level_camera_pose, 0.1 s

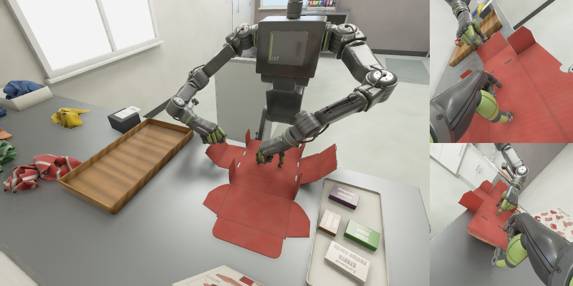R -26 536 700, 29 95 -14, 84 -32 -43, 25, tips 17 19 106, 17 75 107, 6 44 74, -10 40 66, -21 39 60. L 177 573 617, -1 100 0, 96 1 -29, 46, tips 15 -4 125, 15 -85 125, 6 -44 73, -10 -41 64, -21 -39 58. Base. Camera 1450, -3 60 80, 100 6 0
R493634425529595486584468457025t500500500i500500500m500500500r500500500l500500500 L544643404499600500596501471046t500500500i500500500m500500500r500500500l500500500 B500500500

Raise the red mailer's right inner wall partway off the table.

R498633423530595486584467457024t499502499 L545647405500600500596500471047t500499500i500495500
